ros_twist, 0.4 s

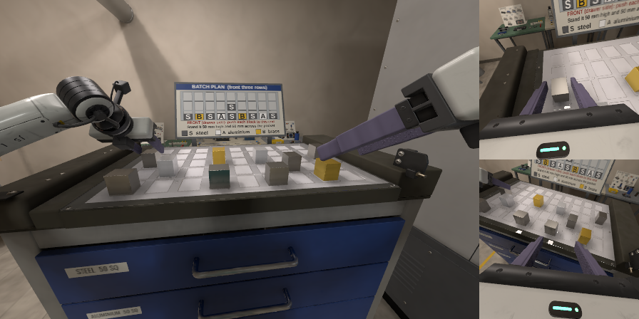R 437 -173 374, 76 31 -57, 38 -93 0, 82. L 673 313 305, 81 12 -57, 15 -99 0, 60. Base. Head 2 19. Camera 163 3 447, 95 3 -33, 3 -100 0

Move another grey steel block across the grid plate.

right_twist: {linear: {x: 0.000, y: 0.000, z: 0.000}, angular: {x: 0.00, y: 0.00, z: 0.00}}
right_gripper: {position: 0.082}
left_twist: {linear: {x: 0.038, y: 0.004, z: -0.064}, angular: {x: 0.00, y: 0.00, z: 0.00}}
left_gripper: {position: 0.060}
cmd_vel: {linear: {x: 0.000, y: 0.000}, angular: {z: 0.000}}
head: {pan: 0.00, tilt: 0.00}
